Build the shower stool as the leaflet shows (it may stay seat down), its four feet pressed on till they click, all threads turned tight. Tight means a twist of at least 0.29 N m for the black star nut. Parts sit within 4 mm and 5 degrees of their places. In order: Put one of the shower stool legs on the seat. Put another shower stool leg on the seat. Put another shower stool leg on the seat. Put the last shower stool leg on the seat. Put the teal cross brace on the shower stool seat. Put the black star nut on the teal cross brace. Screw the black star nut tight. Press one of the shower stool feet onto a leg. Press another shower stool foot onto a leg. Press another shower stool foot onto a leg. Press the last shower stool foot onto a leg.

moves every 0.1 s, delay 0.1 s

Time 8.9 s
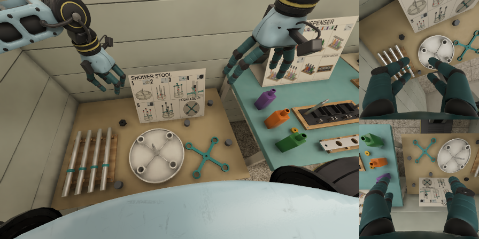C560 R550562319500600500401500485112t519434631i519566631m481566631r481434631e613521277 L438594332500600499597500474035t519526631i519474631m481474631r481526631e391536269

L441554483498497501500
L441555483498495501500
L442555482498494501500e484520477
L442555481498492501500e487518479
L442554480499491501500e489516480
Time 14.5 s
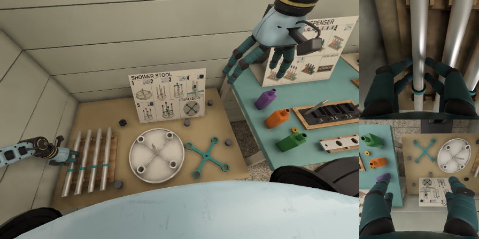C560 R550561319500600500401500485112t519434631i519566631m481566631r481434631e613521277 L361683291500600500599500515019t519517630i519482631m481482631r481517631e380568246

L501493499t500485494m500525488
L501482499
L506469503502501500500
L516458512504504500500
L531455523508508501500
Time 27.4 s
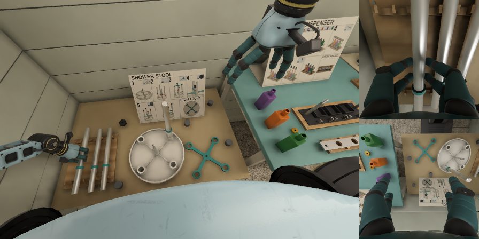C560 R550562319500600500401500485112t519434631i519566631m481566631r481434631e613521277 L378672294499600505599500511019t519517630i519482630m481482631r481517631e376560236

L545451522529523499500
L551455527531524497500
L553459531532524495500
L554462536532523493500
L554464538532522490500
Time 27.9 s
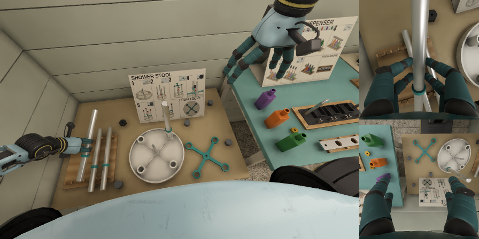C560 R550562319500600500401500485112t519434631i519566631m481566631r481434631e613521278 L397651306510589545598500478019t519517630i519482630m481482631r481517631e375556223

L554466539532521488500
L554468535531520486500
L554470527530519485500
L553473515529519483500
L551476504528520482500
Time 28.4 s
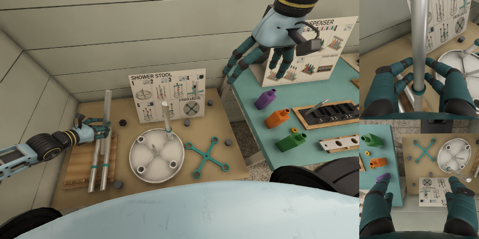C560 R550562319500600500401500485112t519434631i519566631m481566631r481434631e613521277 L421637322542556571586500450019t519517630i519482630m481482631r481517631e375558228

L550479495526520480500
L549482487524520479500e505521521
L545487485521518480500e506522522
L539493485518516482500
L528501489513512486500
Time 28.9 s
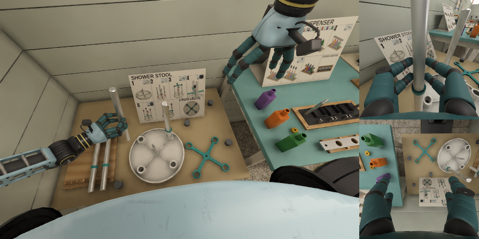C560 R550562319500600500401500485112t519434631i519566631m481566631r481434631e613521277 L442628319572513568569500427019t519517630i519482630m481482631r481517631e377566237

L516510493
L507512497
L502508498501501499500
hold
hold
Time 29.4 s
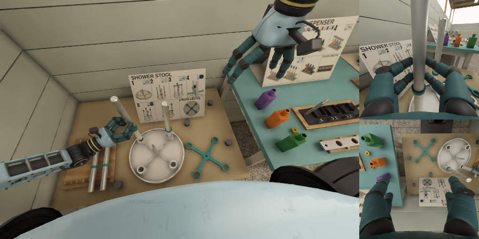C560 R550561319500600500401500485112t519434631i519566631m481566631r481434631e613521277 L448630317578500562562500422019t519517630i519482630m481482631r481517631e379571242

L501500499
hold
L500503499
L500507499
L500511499499500500500
L500513500
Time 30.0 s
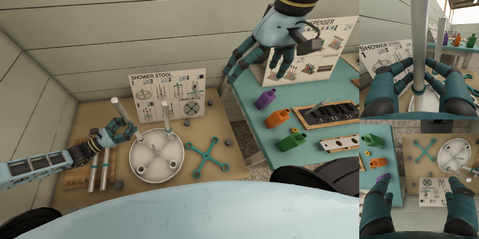C560 R550561319500600500401500485112t519434631i519566631m481566631r481434631e613521277 L448632317578500562562500422019t519517630i519482630m481482631r481517631e380572243

L500516500
L500521499
L501524499
L500525499
L500520499
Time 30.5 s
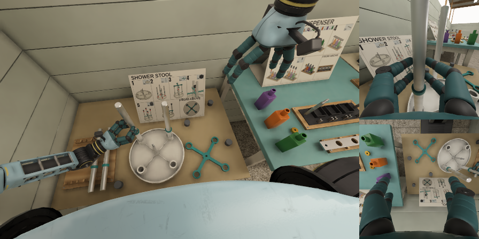C560 R550561319500600500401500485112t519434631i519566631m481566631r481434631e613521277 L448641317578500562562499422019t519517630i519482630m481482631r481517631e383578247

hold
hold
L500501499
hold
hold
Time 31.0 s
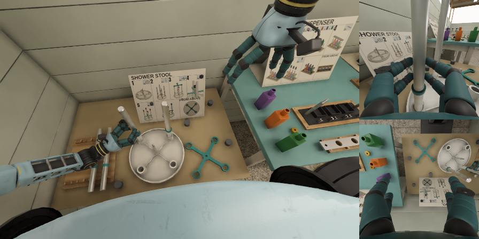C560 R550562319500600500401500485112t519434631i519566631m481566631r481434631e613521277 L448645317578500562562499422019t519517630i519482630m481482631r481517631e384580248

L500500499500500500500
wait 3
Lt500492497i500514495m500515494r500484494
L500501499t500499499i500502499m500503499r500497499
Lt500502500i500498500m500498500r500502500
Lt500503500i500496500m500496500r500504500
L499501499t500506500i500494500m500493500r500508500
Lt500507501i500494500m500493500
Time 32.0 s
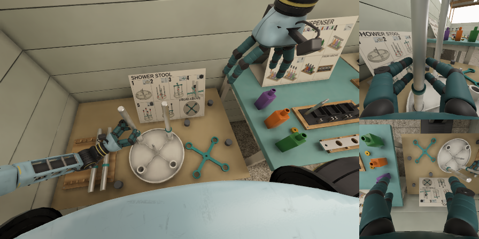C560 R550562319500600500401500485112t519434631i519566631m481566631r481434631e613521277 L448645317578500562562499422027t519521630i519478631m481478631r481522631e385580248

Lt500504501m500496500
Lr500502500
hold
hold
hold
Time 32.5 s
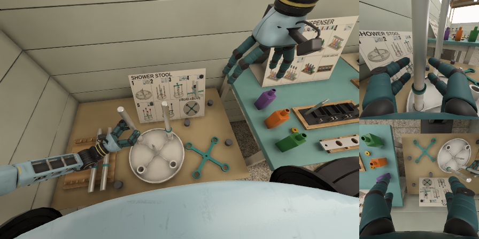C560 R550561319500600500401500485112t519434631i519566631m481566631r481434631e613521277 L448645317578500562562499422035t519526631i519474631m481474631r481526631e385580248

hold
L497497497
L491492492
L480489487499498502500
L465489483496496505500
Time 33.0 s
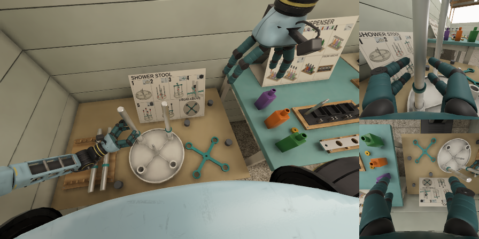C560 R550562319500600500401500485112t519434631i519566631m481566631r481434631e613521277 L445643315578501563563499422035t519526631i519474631m481474631r481526631e383577245

L453498487492493510500
L446515498486489515500
L447531510481485519500
L450540517477483521500
L454540518475482521500
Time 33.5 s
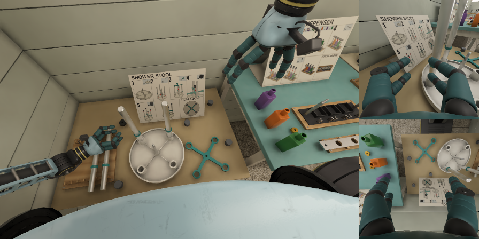C560 R550561319500600500401500485112t519434631i519566631m481566631r481434631e613521277 L423651315563531571575499434035t519526631i519474631m481474631r481526631e378569237

L459536514474481520500
L465530509473481519500
L472523502471481517500
L477515495470481515500
L479506486469479514500
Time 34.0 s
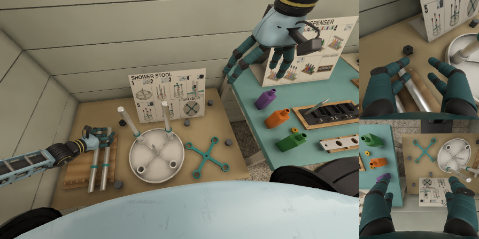C560 R550561319500600500401500485112t519434631i519566631m481566631r481434631e613521277 L407665319530572562591499458035t519525631i519474631m481474631r481526631e377566238

L478498478468478512500
L478492470468476509500
L477488465468475507500
L477486461468474504500
L478489462470475502500
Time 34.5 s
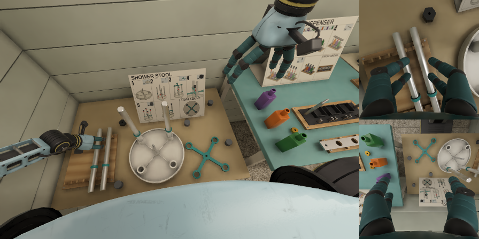C560 R550561319500600500401500485112t519434631i519566631m481566631r481434631e613521277 L396663306502596527600500493035t519525631i519474631m481474631r481526631e376562235

L481496467474479500500
L486506475480484499500
L492514486488491499500
L498516494
hold
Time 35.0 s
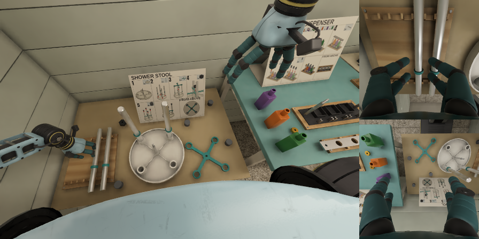C560 R550561319500600500401500485112t519434631i519566631m481566631r481434631e613521277 L390666295500600500599500515035t519525631i519474631m481474631r481526631e377563237

L501504499
hold
hold
hold
L500511499
L500523499
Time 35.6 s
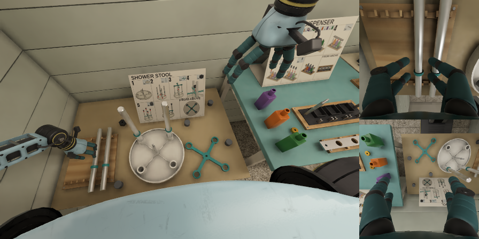C560 R550561319500600500401500485112t519434631i519566631m481566631r481434631e613521277 L390667295500600500599500515035t519525631i519474631m481474631r481526631e377563238

L500531498
L501532499
L501529499
L501525499
L500516499
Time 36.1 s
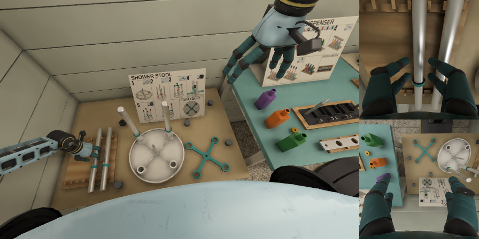C560 R550561319500600500401500485112t519434631i519566631m481566631r481434631e613521277 L390679295500600500599500515035t519525631i519474631m481474631r481526631e379569243

hold
hold
hold
Lt500495500i500504501m500505500r500494500
hold
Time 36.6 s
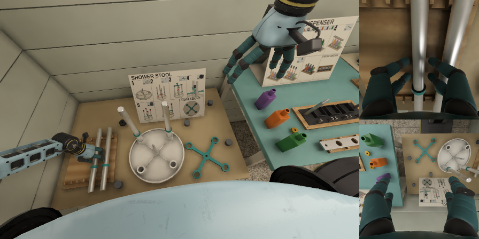C560 R550561319500600500401500485112t519434631i519566631m481566631r481434631e613521277 L390683295500600500599500515034t519525631i519474631m481475631r481526631e380571245

Lt500495500i500505500m500505500r500494500
Lt500495500i500506500m500505500r500494500
Lt500495500i500506500m500505500r500494500
Lt500495500i500506500m500505500r500494500
Lt500497498i500505498m500505498r500495498
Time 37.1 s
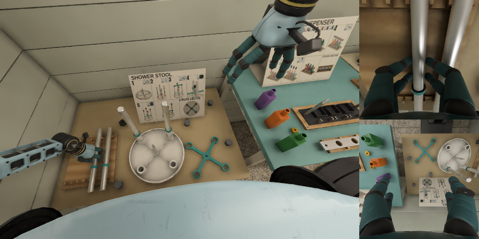C560 R550561319500600500401500485112t519434631i519566631m481566631r481434631e613521277 L390683295500600500599500515021t519518631i519481632m481481631r481518632e380571245

Lt500491496i500514494m500514494r500486494
Lt500485494i500523490m500523490r500478490
Lt500484494i500525489m500525489r500476489
L501497499r500476489
L501487499t500485494i500524489
L502475499501501500500
L508458498506506500500
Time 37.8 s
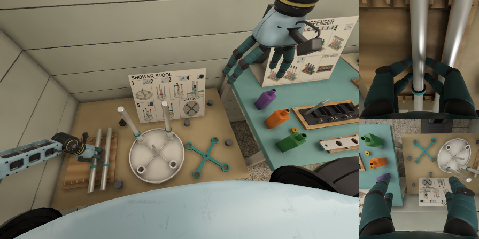C560 R550561319500600500401500485112t519434631i519566631m481566631r481434631e613521277 L390681295500600500599500515019t519517631i519482631m481482631r481517631e379569243

L515446497513512501500
L524444495521519501500
L531448494527523499500
L535454493531526497500
L536458494532527494500
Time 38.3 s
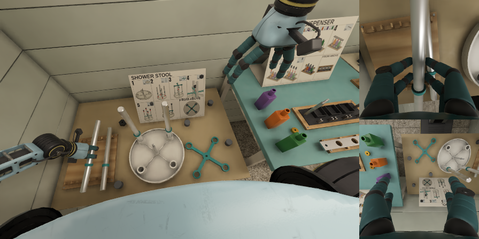C560 R550561319500600500401500485112t519434631i519566631m481566631r481434631e613521277 L398659294502596526600500492018t519517630i519482631m481482631r481517631e375556223

L536461494532526492500
L535462495531525489500
L534464496531523487500
L534465497531521485500
L541468497530520483500
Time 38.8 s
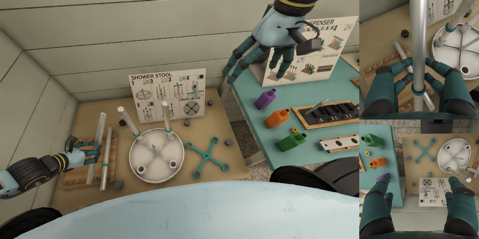C560 R550561319500600500401500485112t519434631i519566631m481566631r481434631e613521278 L412644294527576559591500459018t519517630i519482631m481482631r481517631e377548210

L551471495528520482500
L563476493525520482500
L571480491521520482500
L577485490517520484500
L579489489513519486500
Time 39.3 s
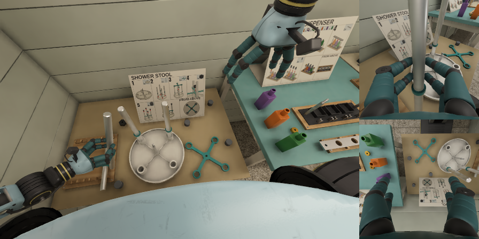C560 R550561319500600500401500485112t519434631i519566631m481566631r481434631e613521278 L439630292564535568573500432018t519517630i519482631m481482631r481517631e376553215

L581492488511518487500
L581494488509518488500
L581495488508517488500e510542554
L579496488507517489500
L571500489506515490500
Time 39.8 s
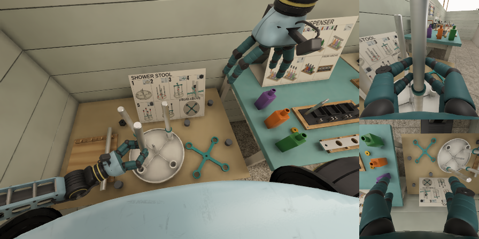C560 R550561319500600500401500485112t519434631i519566631m481566631r481434631e613521277 L474626287584511552553500415018t519517630i519482631m481482631r481517631e378570236

L559504490504512491500
L538510493503508494500
L519515495
L506512498
hold
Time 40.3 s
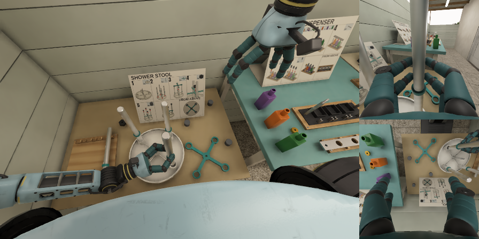C560 R550562319500600500401500485112t519434631i519566631m481566631r481434631e613521277 L493630284591500540540500409018t519517630i519482631m481482631r481517631e385582247

hold
L500500499
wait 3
L500500499
hold
L500500498
hold
hold
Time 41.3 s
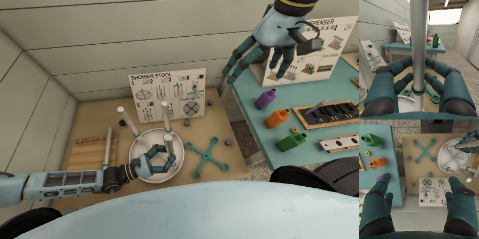C560 R550561319500600500401500485112t519434631i519566631m481566631r481434631e613521277 L493631283592500540540500408018t519517630i519482631m481482631r481517631e386582247

hold
L500505500
L500510500500500501500
L500513500
L500514499
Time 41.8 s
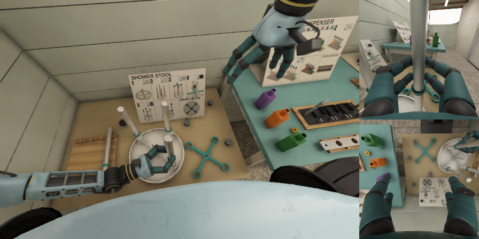C560 R550561319500600500401500485112t519434631i519566631m481566631r481434631e613521277 L493633284592500540540500408018t519517630i519482631m481482631r481517631e387584248

L500518499
L500524499
L500525499
L500523499
L500515499
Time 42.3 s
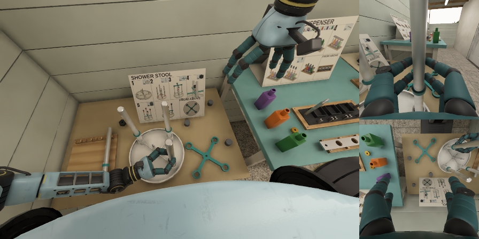C560 R550561319500600500401500485112t519434631i519566631m481566631r481434631e613521277 L493643284592500540540500408018t519517630i519482631m481482631r481517631e391589250

L500507499
hold
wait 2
L500500499500500500500
hold
hold
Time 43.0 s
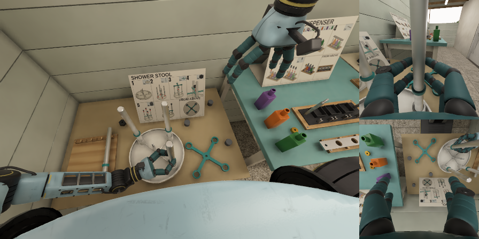C560 R550561319500600500401500485112t519434631i519566631m481566631r481434631e613521277 L494645284592500540540500408019t519517631i519481631m481482631r481517631e391589250

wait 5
Lt500486495i500523490m500522490r500477489
Lt500493498i500511496m500511496r500489496
L499501499t500501500i500499500m500499500r500501500
Lt500502500i500498500m500498500r500502500
Lt500504500i500496500m500496500r500504500
Lt500507500i500493500m500493500r500508500
Lt500507500
Li500496500m500496500r500505500
Li500499500m500499500
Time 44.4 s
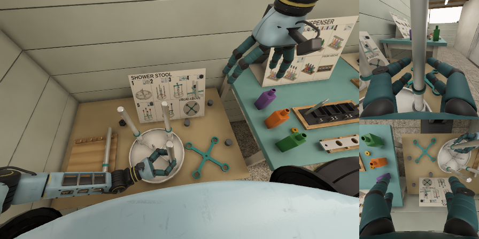C560 R550561319500600500401500485112t519434631i519566631m481566631r481434631e613521277 L493645283592500540540500408035t519525631i519474631m481474631r481525631e391589250

hold
hold
hold
hold
L494496497
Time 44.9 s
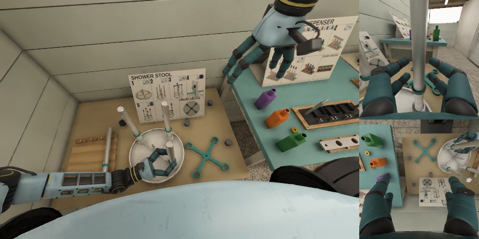C560 R550561319500600500401500485112t519434631i519566631m481566631r481434631e613521277 L493645283592500540540500408036t519526631i519474631m481474631r481526631e391590250

L485490493
L469485492499498502500
L452482495498495505500
L438486506496491508500
L431492519493486512500
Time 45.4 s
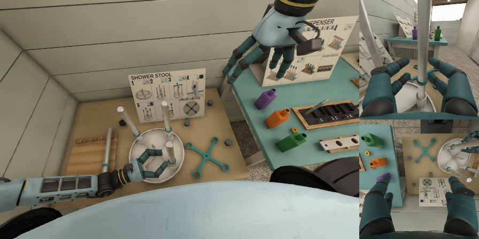C560 R550562319500600500401500485112t519434631i519566631m481566631r481434631e613521277 L481640282590505543544500410036t519526631i519474631m481474631r481526631e385582245

L429499530491482514500
L429504536489480516500
L429507538487479517500
L429509539485479518500
L429510537482479518500
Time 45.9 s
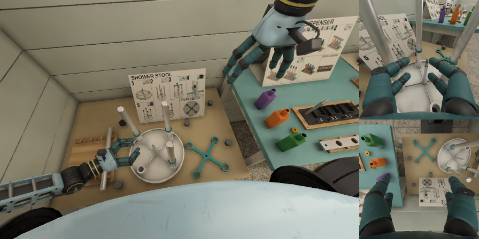C560 R550561319500600500401500485112t519434631i519566631m481566631r481434631e613521277 L447642298569536564568500427036t519526631i519474631m481474631r481526631e376563228

L430513535479479519500
L442512527480482517500
Re500500501 L462508516485488512500e500498494
L478504506489493508500
L486503502492495505500e501500497
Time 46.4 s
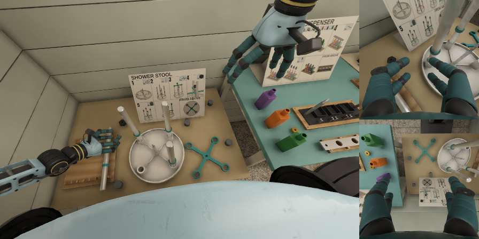C560 R550561319500600500401500485112t519434631i519566631m481566631r481434631e613521277 L425647308543564563583499444036t519526631i519474631m481474631r481526631e375558224

L487503502493495505500e501500499
L487504503494495505500e501502500
L488504503494495505500e501503500
L489504503493495505500e501504498
L488504501492494505500e501505499
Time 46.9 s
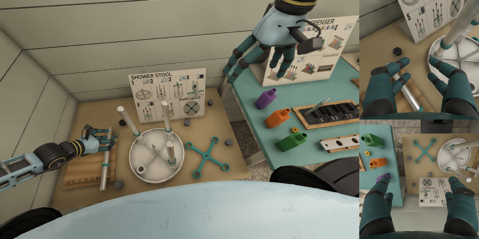C560 R550561319500600500401500485112t519434631i519566631m481566631r481434631e613521277 L419649310534573559587500450036t519526631i519474631m481474631r481526631e375560224

L483507498485489507500
L477510495478482510500
L476511489472475511500
L479512484470471510500
L482512480469470507500
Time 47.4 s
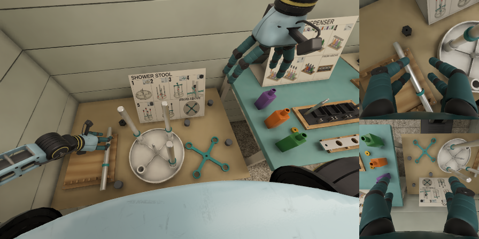C560 R550561319500600500401500485112t519434631i519566631m481566631r481434631e613521277 L410654306510592537597499476036t519526631i519474631m481474631r481526631e376564226

L484514479469470505500
L487518480472473502500
L490522484477478500500
L494523490486486500500
L498522495493493500500
